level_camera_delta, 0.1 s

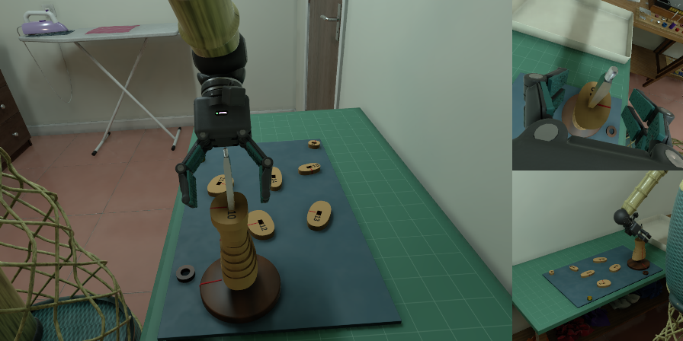R -55 290 385, 3 70 -71, -100 0 -4, 94. Camera 498, -3 54 84, 100 5 0

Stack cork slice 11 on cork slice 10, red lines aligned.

R500496504500500500500
